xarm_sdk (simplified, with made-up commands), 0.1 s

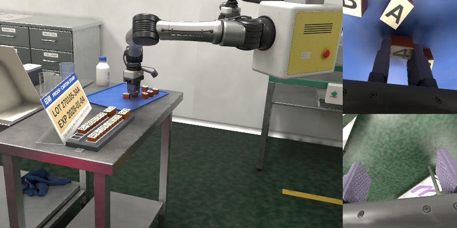R 561 -108 301, 0 0 -100, 0 -100 0, 94. L 496 475 34, 0 0 -100, -54 84 0, 26. Base. Camera -1077 1242 572, 80 -50 -35, -51 -86 5
right.set_servo_cartesian([561.1, -108.4, 301.0, 180.0, 0.0, 0.0])
right.set_gripper_position(850)
left.set_servo_cartesian([495.8, 475.3, 34.2, 179.7, 0.0, -147.3])
left.set_gripper_position(237)
base.move(0.0, 0.0, 0.0)

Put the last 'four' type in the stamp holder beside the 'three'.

right.set_servo_cartesian([561.1, -108.3, 301.0, 180.0, 0.0, 0.0])
left.set_servo_cartesian([494.9, 477.0, 58.2, 179.7, 0.0, -147.3])
left.set_gripper_position(205)
base.move(0.0, -0.1, 0.0)
